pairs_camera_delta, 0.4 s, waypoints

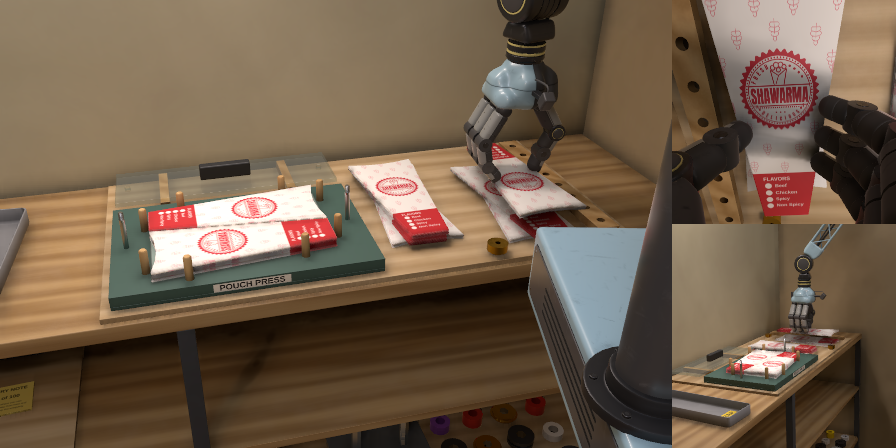R 298 -107 1208, 0 87 49, -99 7 -12, 57, tips 0 -42 175, 30 39 178, 0 39 178, -30 39 178. Camera 582, -1 -87 -49

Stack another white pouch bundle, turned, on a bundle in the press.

position x=-62 y=-34 z=-50 rotation rx=-0.1 ry=+10.2 rz=+5.8 grip=-16 thumb thumb_x=+0 thumb_y=+4 thumb_z=-1 index index_x=+0 index_y=-2 index_z=+0 middle middle_x=+0 middle_y=-2 middle_z=-1 ring ring_x=+0 ring_y=-1 ring_z=+0
